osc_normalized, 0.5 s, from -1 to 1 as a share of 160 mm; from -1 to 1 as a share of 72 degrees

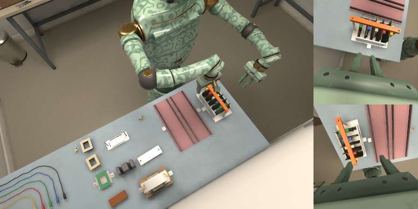R 445 -17 208, -1 0 -100, -4 -100 0, 80. L 511 192 158, -1 -47 -88, -100 3 0, 26. Base. Camera 809 -452 1175, -39 15 -91, 50 87 -7

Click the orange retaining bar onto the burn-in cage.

done
